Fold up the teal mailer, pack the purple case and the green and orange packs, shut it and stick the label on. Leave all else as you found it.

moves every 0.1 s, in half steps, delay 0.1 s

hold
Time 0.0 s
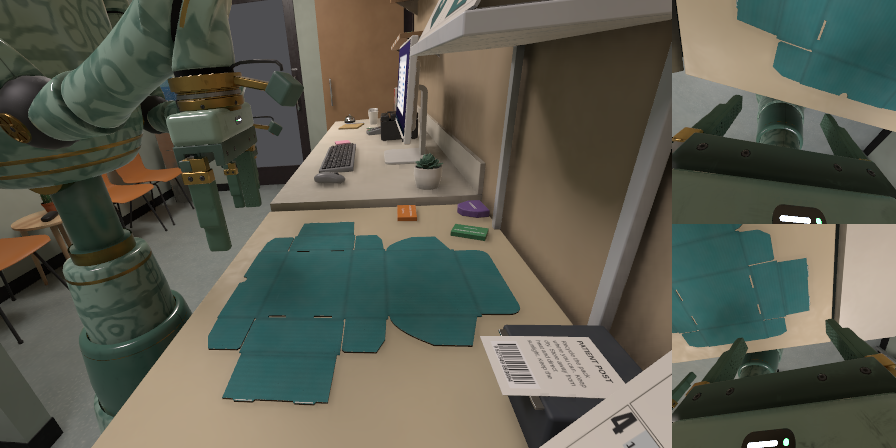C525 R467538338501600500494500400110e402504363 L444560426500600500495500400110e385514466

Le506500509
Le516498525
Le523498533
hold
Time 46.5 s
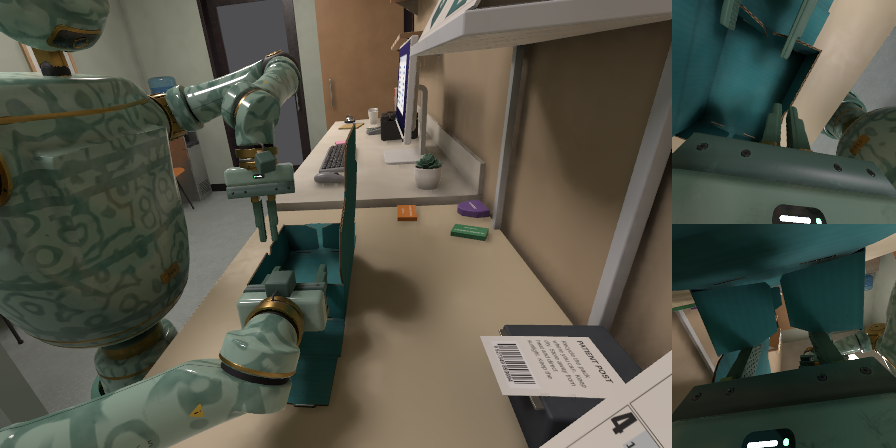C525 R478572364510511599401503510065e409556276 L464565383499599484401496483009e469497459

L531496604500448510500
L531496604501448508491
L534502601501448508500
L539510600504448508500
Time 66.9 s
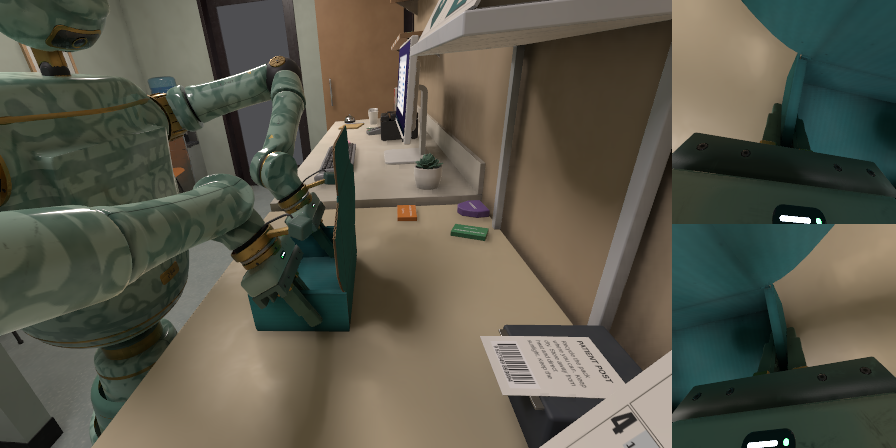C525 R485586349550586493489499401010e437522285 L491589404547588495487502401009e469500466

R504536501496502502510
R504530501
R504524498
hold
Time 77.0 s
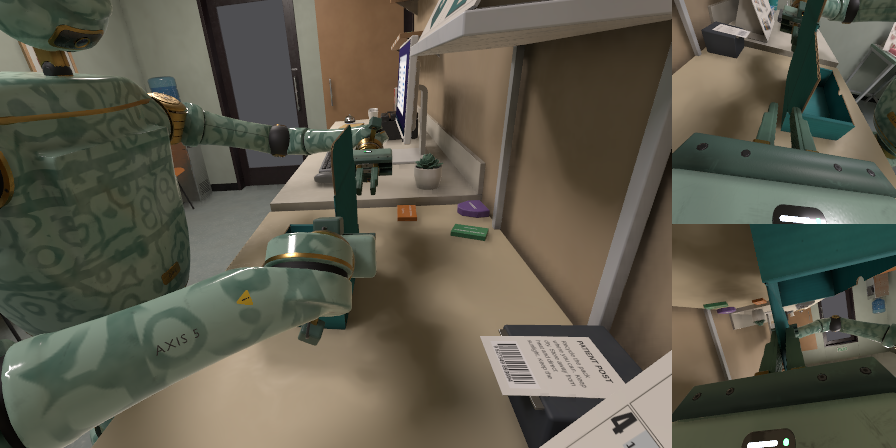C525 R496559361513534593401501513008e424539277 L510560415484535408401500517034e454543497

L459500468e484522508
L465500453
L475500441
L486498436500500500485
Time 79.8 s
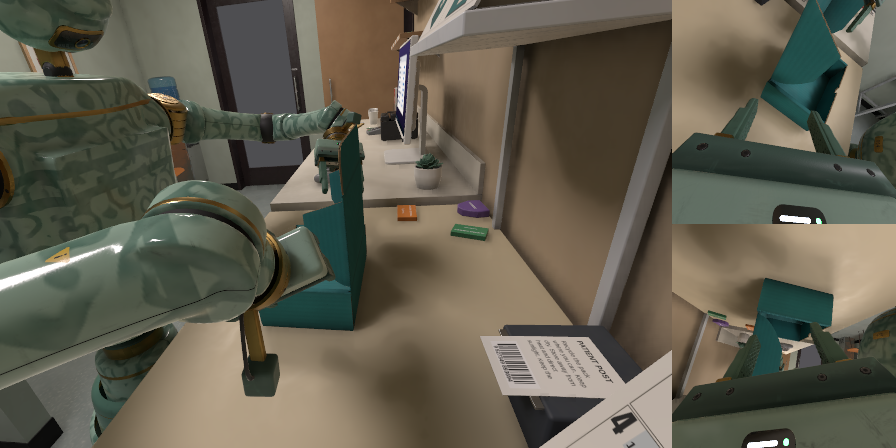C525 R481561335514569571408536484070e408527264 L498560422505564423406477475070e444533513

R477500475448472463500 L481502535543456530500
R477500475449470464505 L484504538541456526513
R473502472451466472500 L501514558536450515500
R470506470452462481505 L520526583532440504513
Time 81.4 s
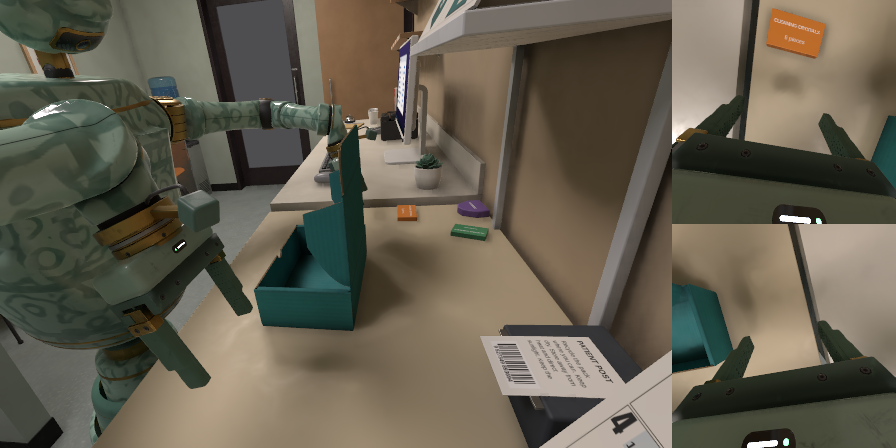C525 R463563316534594494483500402090e401514261 L512578457533594494483500401105e445524514

R498500499
B501500500
B505500500
B510499500
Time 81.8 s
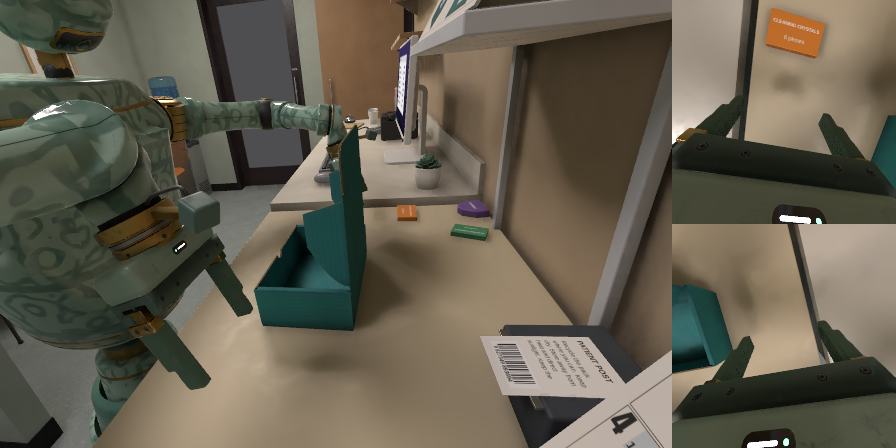C525 R463564316534594494482500402090e401514261 L511578457533594494483500402105e445524514

B515499500
B518499500
B522499500
B524499500
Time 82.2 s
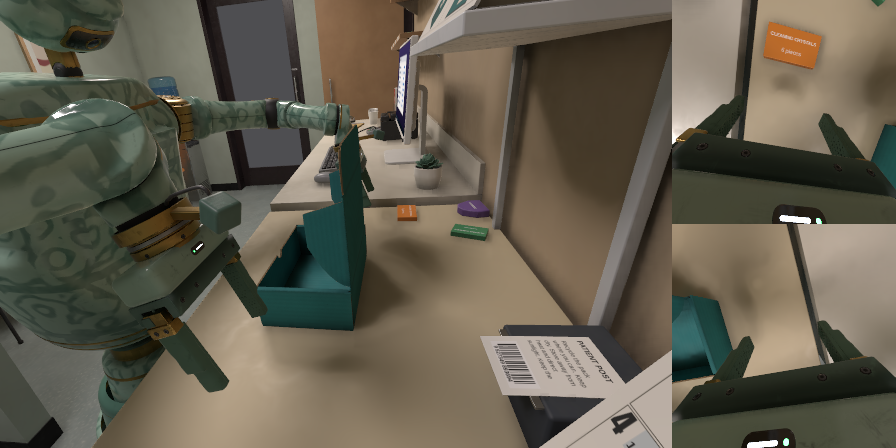C525 R469564315534594494482500402090e407514260 L517578456533594494483500402105e451524513

B526499500
L500500500501500498500 B526499500
B524499500
B522499500
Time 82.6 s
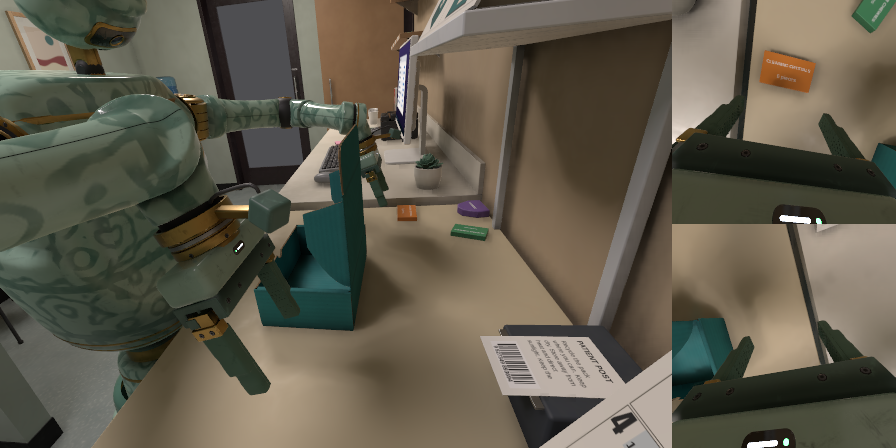C525 R479564313534594494482500402090e417514259 L527578454533594495483500402105e461524511

B519499500
B515499500
B510499499
hold
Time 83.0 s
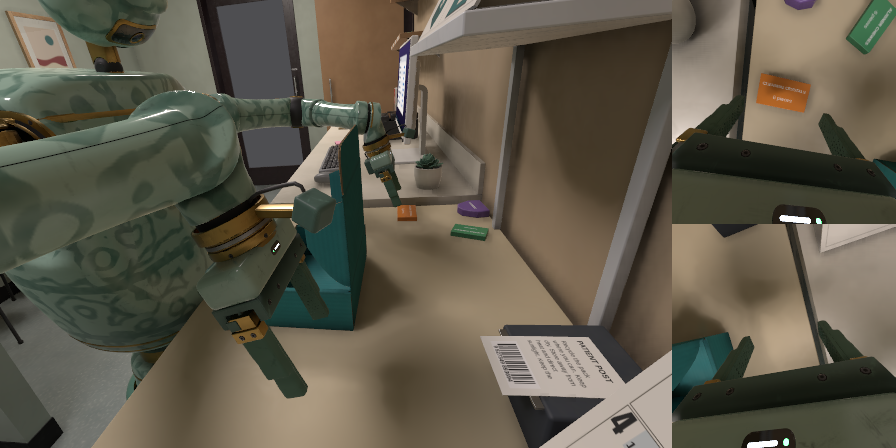C525 R487564312534594494482500402090e425514257 L535578453534594495483501402105e469524510

hold
hold
hold
hold
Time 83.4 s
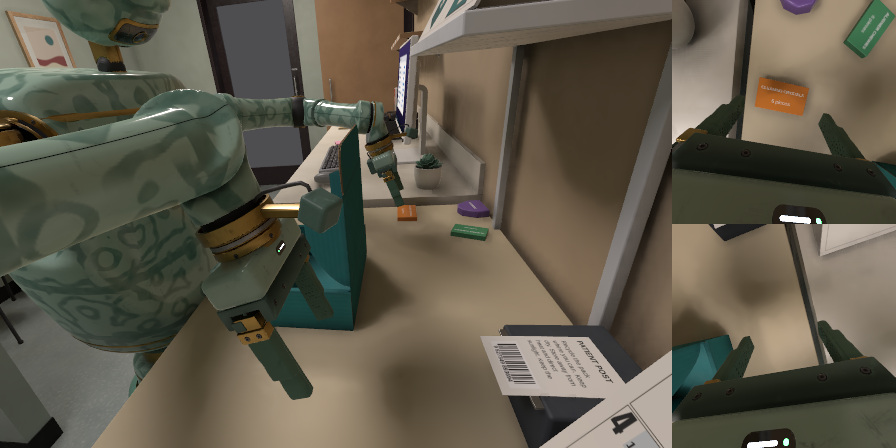C525 R488564312534594494482500402090e426514257 L536578453534594495483501402105e470524510

hold
hold
L507520500
L517542498
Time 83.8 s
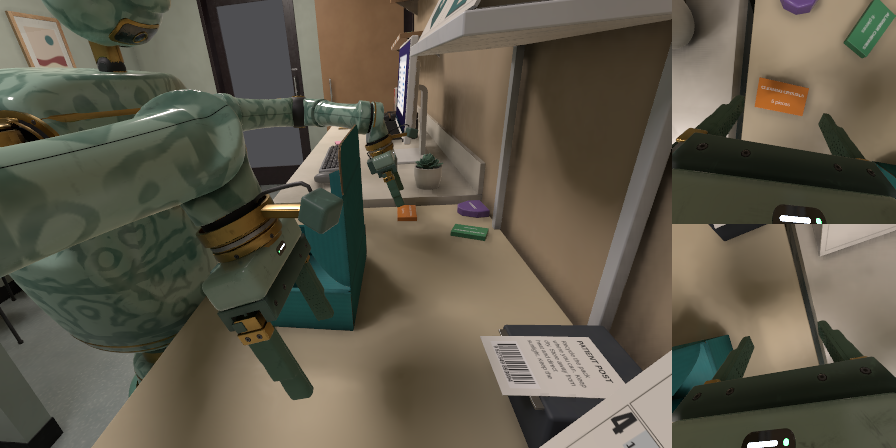C525 R488564312534594494482500402090e426514257 L536578453534594495483501402105e470524510

L518552496497500500500
L517544498
L511532498
L506520499
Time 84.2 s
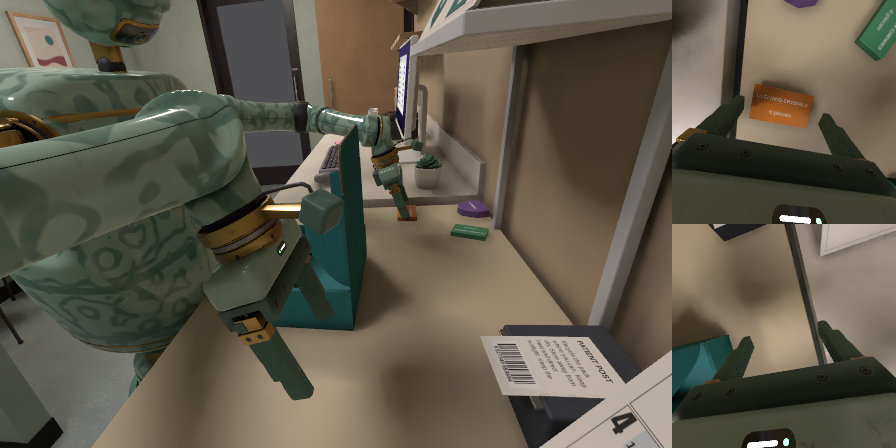C525 R488564312534594494482500402090e426514257 L540588452533594494483500402105e472528507

L503510500
hold
hold
L500498500500500500460
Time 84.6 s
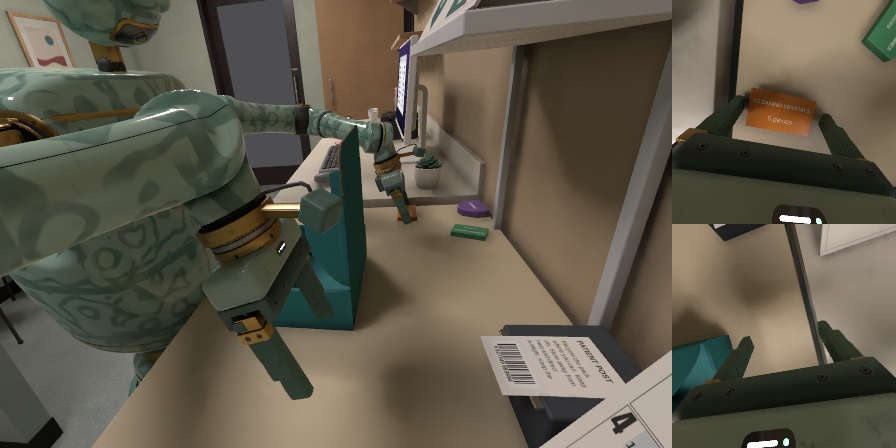C525 R488564312534594494482500402090e426514257 L541591452533594494483500402105e472530507

L500498500500500500460
L500498500500500500460
L497500500501500498490
L497498500501500498490
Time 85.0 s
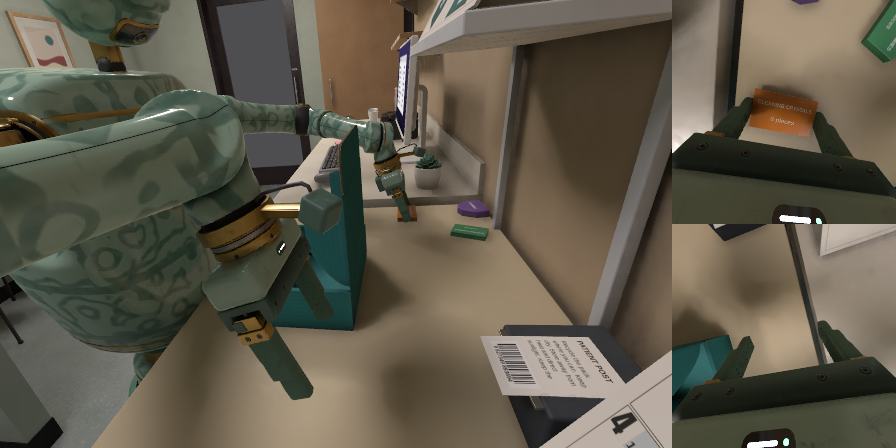C525 R488564312534594494482500402090e426514257 L541590452533594494483500402082e472530507

L497494500500500500490
L494484501
L482458501
L467436497
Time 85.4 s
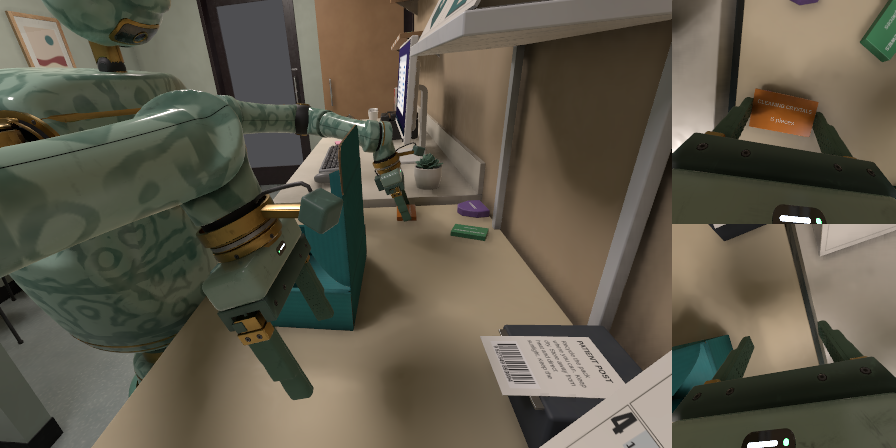C525 R488564312534594494482500402090e426514257 L540589452534594494483500402082e472529507

L447434484
L429448468
L414464455
L406470449
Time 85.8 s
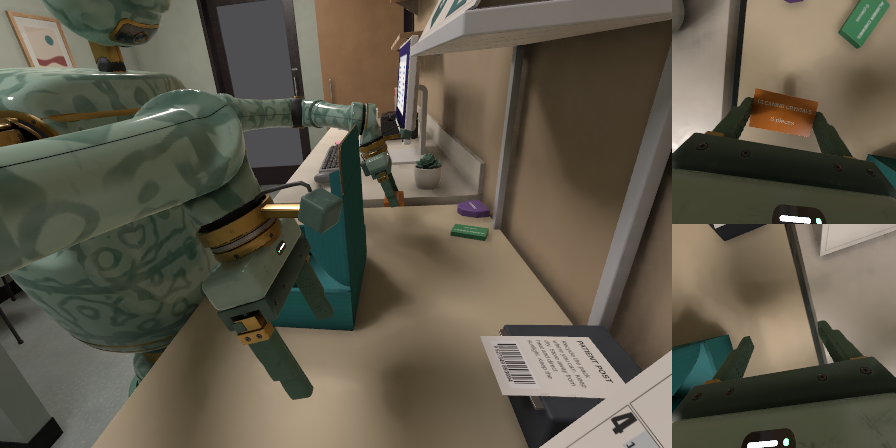C525 R488564312534594494482500402090e426514257 L530577449534594494483500402082e469524511

L403474446
L402474443
L405476440
L407478437500500503500
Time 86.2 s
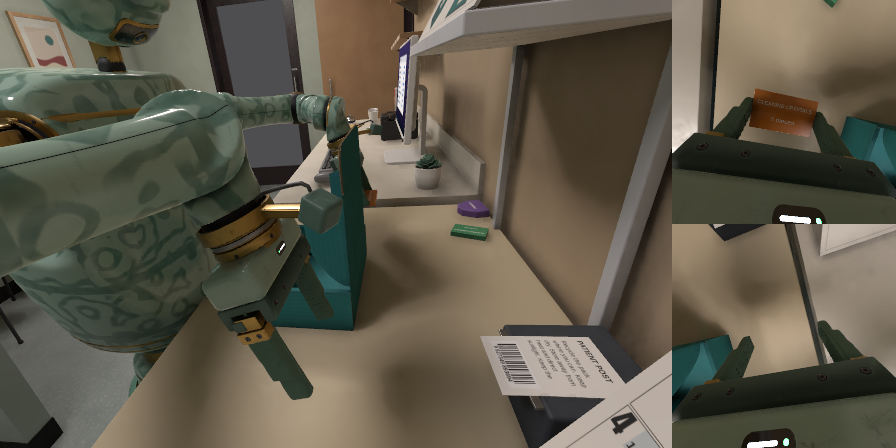C525 R488564312534594494482500402090e426514257 L511572438534594494483500402082e470521510

L415484430501500508500
L422488421503500512500
L431494412
L440498407
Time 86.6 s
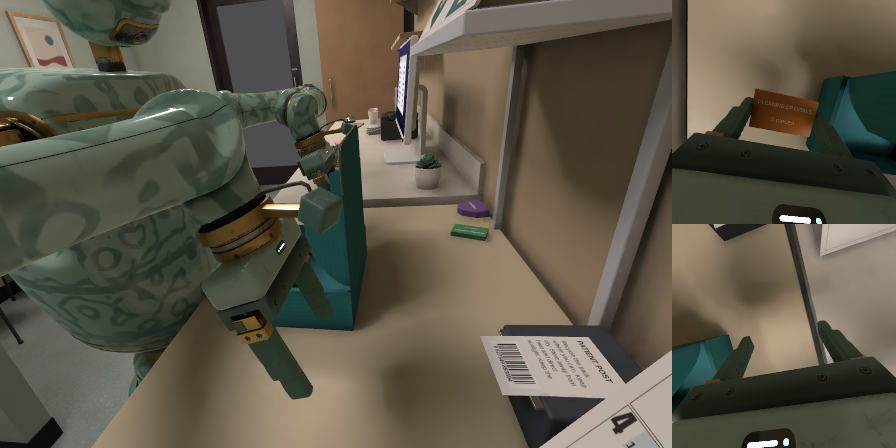C525 R488564312534594494482500402090e426514257 L495568426532595495483500401082e481515499

L453500404498502496500
L467500402497502490500
L476502399
L482502398498500496500
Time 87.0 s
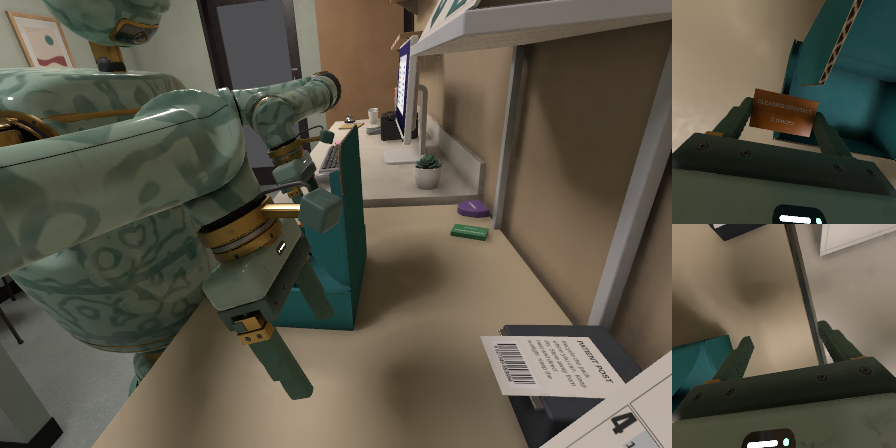C525 R488564312534594494482500402090e426514257 L484568404532594495482501402082e493509474

L482502398
L482500398e504498392
L484500399e498508400
L485500408
